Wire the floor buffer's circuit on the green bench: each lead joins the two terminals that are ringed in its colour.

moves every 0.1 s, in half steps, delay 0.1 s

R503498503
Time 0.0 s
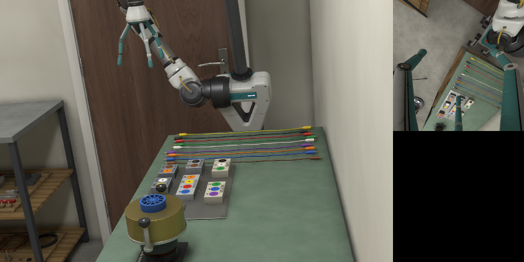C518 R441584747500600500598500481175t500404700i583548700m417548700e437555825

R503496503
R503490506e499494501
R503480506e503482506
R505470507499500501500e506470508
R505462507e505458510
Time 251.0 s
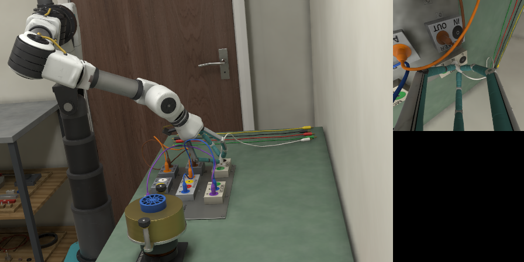C518 R501647644550577539563437545012t500485700i510506699m492506698e387545596

R500490506479500529500e540496504
R507486510466498542500m496500502e573494513
R515482514460498550500i501500500m498500501
R518482516457498553500m500499500
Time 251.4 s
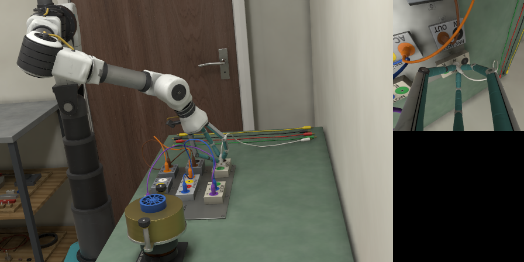C518 R501646644536588530571453552015t500487700i512507700m488507700e392545597

R519484518455500554500m501500500
R518486519459500547500i499500500
R513488518466500540500
R506490511477500525500
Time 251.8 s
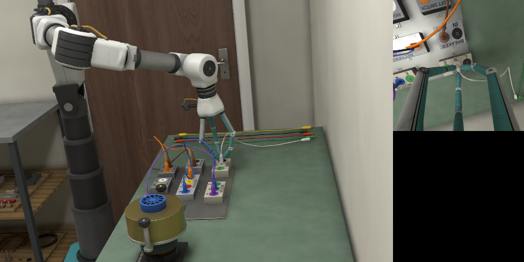C518 R503645645508599507580489560014t500487700i512507700m488507700e414544603

hold
hold
hold
R499498501
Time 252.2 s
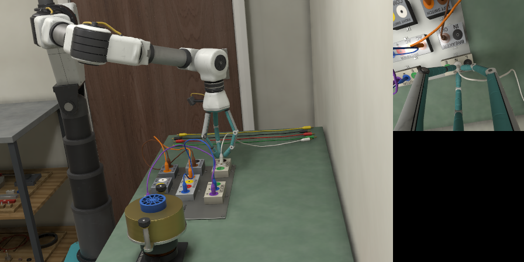C518 R503645645500600500580500560014t500487700i511507700m488507700e423544608

hold
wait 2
Rt500506500i495497500m506497500
hold
Rt500506500i495497500m506497500
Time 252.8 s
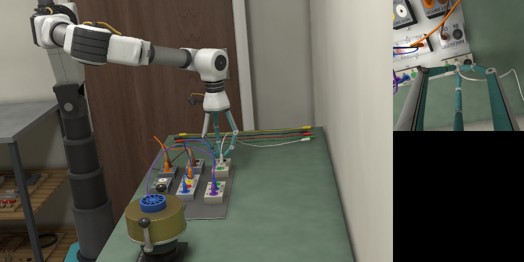C518 R503645645500600500580500560012t500488700i510506700m489506700e423544608

Rt500503499i497498499m504497498
Rt500508496i490494495m510494495
Rt500513494i484490492m517490492
Rt500514494i482489491m518489491
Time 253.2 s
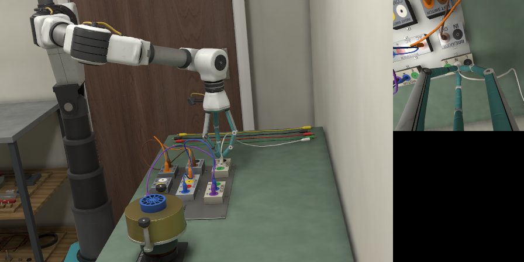C518 R503645645500600500580500560004t500492699i508505700m493504700e423544608

R497500503
Rt500513495i483490492
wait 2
R497502500
R496506499
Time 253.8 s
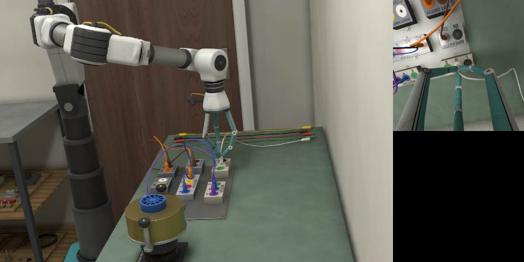C518 R503645645500600500580500560003t500493699i507504699m493504699e423544608

R494510497
R493514499
R493520499
R492522500
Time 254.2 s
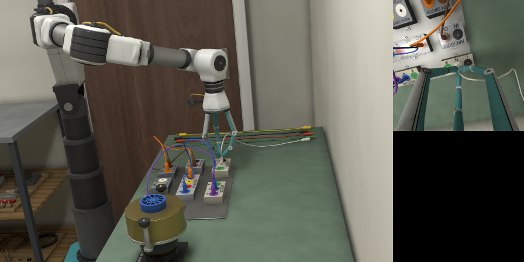C518 R503645645501600500580500560003t500493698i507505699m493504699e423544608

R492524500
hold
hold
hold
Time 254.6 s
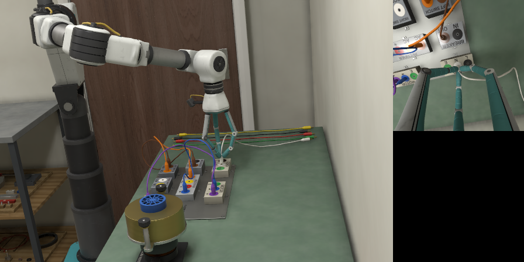C518 R503646645501600500580499560003t500494698i508506699m493505699e423544608

R490522496
R488524492
hold
R487524493
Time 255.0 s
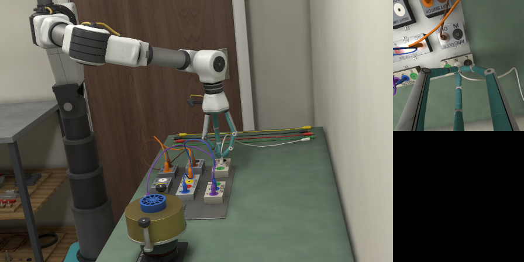C518 R503646645501600500580499560003t500494698i508506699m493505699e422544608

hold
hold
hold
R493510499t500506498i491494497m509495497e500496500
R493502499t500501500i500500501m500500501
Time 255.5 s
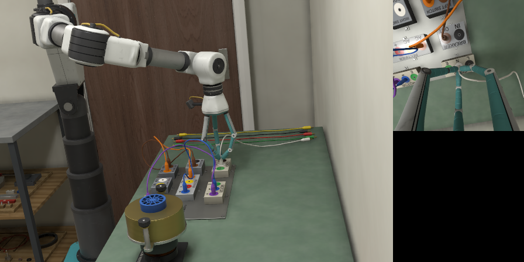C518 R502647645501600500580499560003t500493698i508505698m493505699e422545608

R493500499t500499500i501500500m499500500
R493496499t500498500i501500500m499500500
R494476500t500497500i501500499m499500499
R496446502t500497500i501500499m498500499
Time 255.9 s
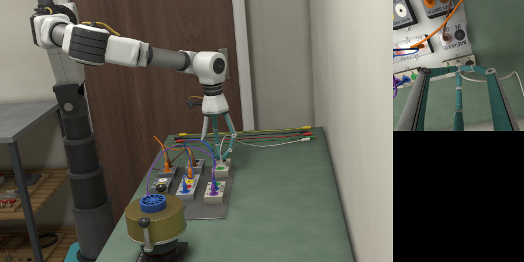C518 R502647644500600500580500560008t500492698i510507699m491506699e422544608

R497402503t500494501i504502500m495502500
R500366506500498500500t500494501i504502501
R509352511496484504500t500495501
R521358519493468507500e533452520
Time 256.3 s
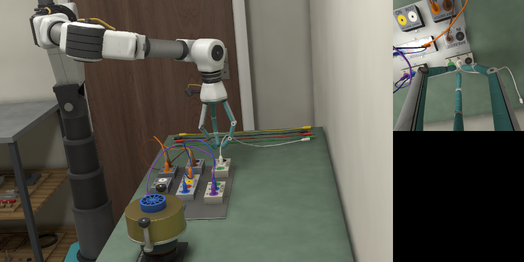C518 R501634644500600500580500560017t500486699i513509699m487508699e420540606

R541390535488450513500i501500500e567450543
R561424548485438516500t500499500m499500500
R573464556481430515500
R577490561479428514500
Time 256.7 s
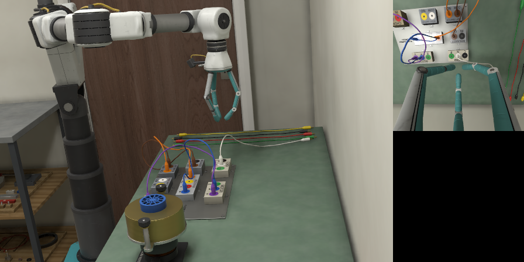C518 R507614648495600494563508577020t500484699i515509699m486508699e428532612

R573510559478426509500
R569518558476424508500
R566522555475422504500e565508571
R562524554475420501500e555506564
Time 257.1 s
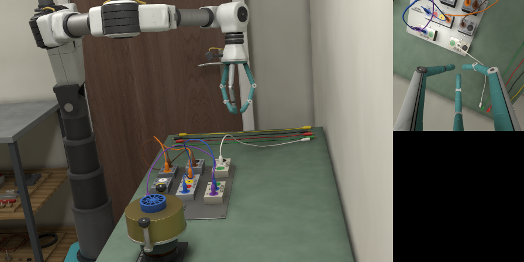C518 R520614656494598479525522594021t500483699i515509699m485508699e444531626

R560522553474420498500e543506556
R557522550474420495500e533508544
R556522549476422491500e525510534
R556520549477420490500
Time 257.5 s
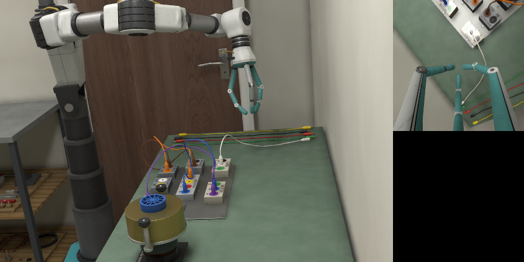C518 R531619664507593465481536591021t500483699i515509699m485508699e453532636

R553524549478420485500
R554524547480420484500
R554524545481420482500
R556526543484422479500
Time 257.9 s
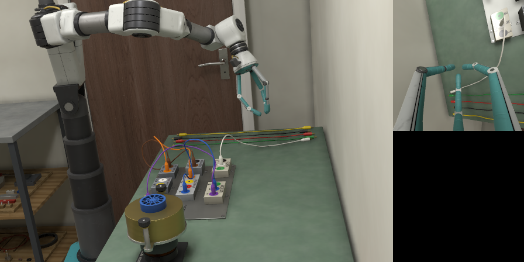C518 R543622672531587461446549568021t500483699i515509699m485508699e455534639

R554532542485422478500e486524479
R555540540489422476500
R555548537492422476500
R554558536495424476500
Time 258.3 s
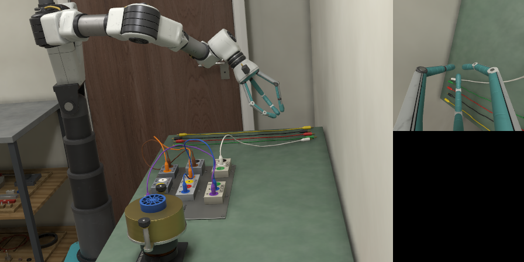C518 R554627679556579473429562534021t500483699i515509699m485508699e454538637

R551568531498428476500
R546576529499432477500
R539578522499442480500
R532572519501454484500
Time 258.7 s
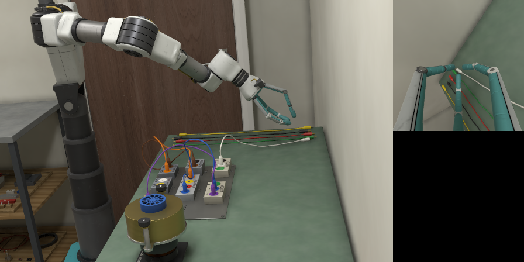C518 R565637687571570498430571502021t500483699i515509699m485508699e451547633

R523558513502470489500
R516544512503484494500
R507526507
R503510506501498499500
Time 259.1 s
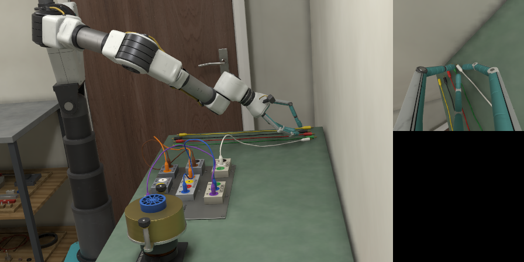C518 R570648690575565514436576487021t500483699i515509699m485508699e449558634

hold
hold
hold
R507506510
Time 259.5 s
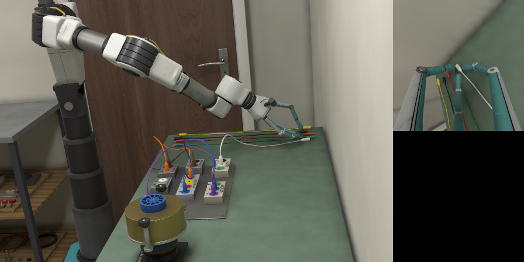C518 R570650691575564515437577487021t500483699i515509699m485508699e449560634

R519516518
R527530527500498500500
R529536527
R519536520
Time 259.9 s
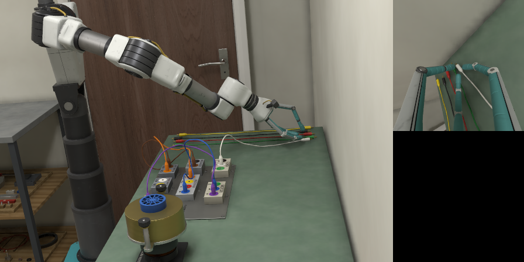C518 R573652693575564516437576487021t500483699i515509699m485508699e451562638

R509530511
hold
R497508503
Rm500503501
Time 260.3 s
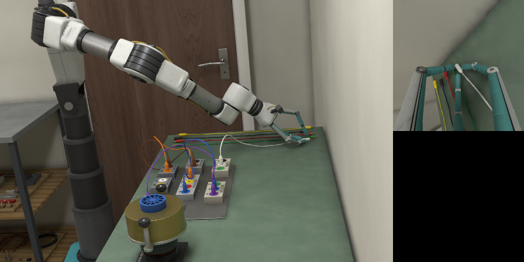C518 R576657695575564516437577487019t500483699i514506699m485506699e453567643

Ri501504501
Rm499505502
Ri501505502
Rt500502500i484495495m516494495
hold
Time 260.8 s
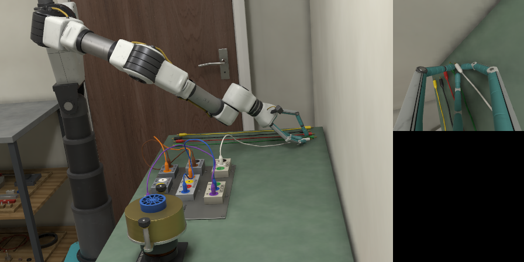C518 R576658695575564516437577487019t500483699i514506699m486506699e453567643

Ri489496496m512496496
Ri493502499m509501498
hold
hold
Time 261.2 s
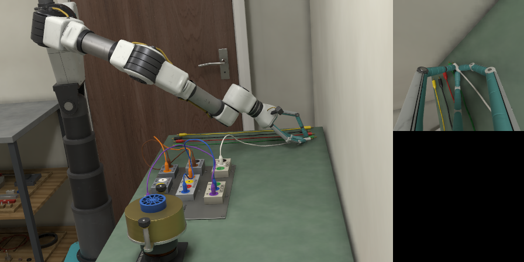C518 R576658696575564516437577487009t500485699i509502697m492502697e452568643

hold
hold
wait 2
R497490500
R497482500
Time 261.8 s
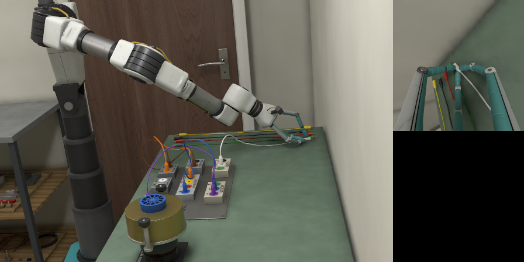C518 R576658696575564516437577487009t500485699i509503698m492503698e453568643

R499472501
R500466503
R497466503
R499472501
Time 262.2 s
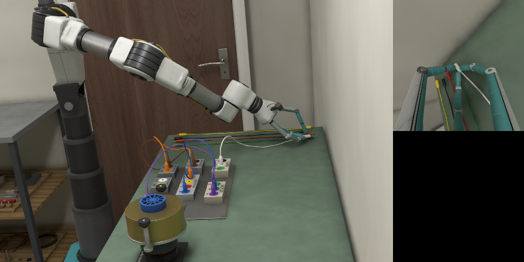C518 R576655695575564516437577487010t500485699i510505698m492504698e453565642

R499480501
R499488501
hold
hold
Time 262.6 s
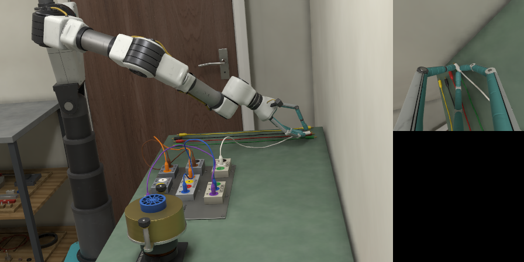C518 R576652695575564516437577487010t500485699i510505698m492504698e453562641

hold
R494472500
R490444499500502500500
R486404498499514504500
R479380497499528513500e512394490
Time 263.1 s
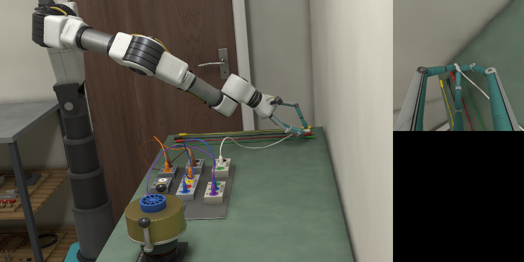C518 R575648695575564516437577487010t500485699i510505698m492504698e453559639

R470366491498542520500e513382498
R457372485500550527500e512386505
R437392474501554531500
R422414466504558534500
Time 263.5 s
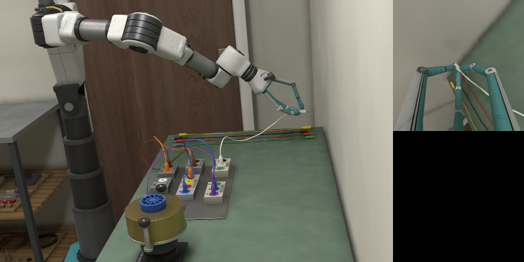C518 R571629692571570501430571500010t500485699i510505698m492504698e454541638

R408444458507560537500
R405466453510562536500
R403482449513564536500
R406490449516564533500
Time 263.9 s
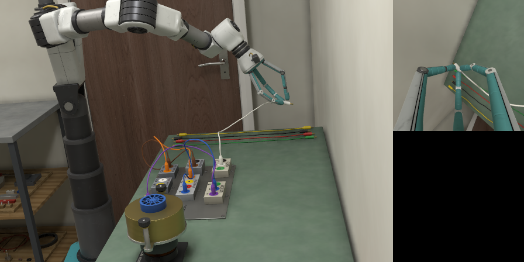C518 R557618684553583484422556528010t500485699i510505698m492504698e453529637

R407494447520564532500
R410494447524564530500e476486473
R410494447527566527500
R410494447528566526500
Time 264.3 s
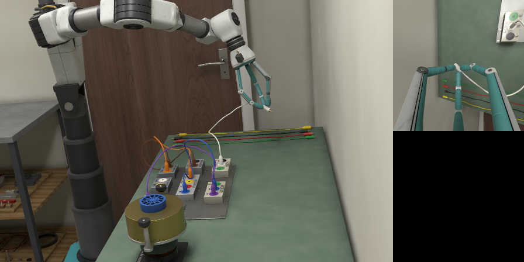C518 R540618675530593478430537561010t500485699i510505698m492504698e450526633

R410494447531566523500
R410496444533564520500
R409496443535564516500
R407496441537564513500e410514420
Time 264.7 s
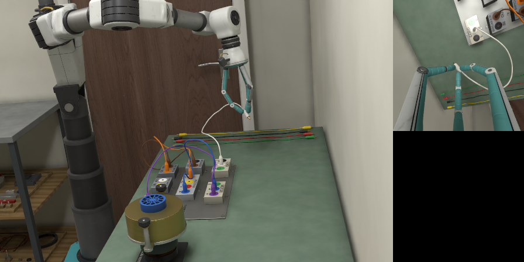C518 R524618666510599488455515588010t500485699i510505698m492504698e442526624

R406496443537564510500
R406498443538564506500
R403500443537564501500
R400498440538564497500
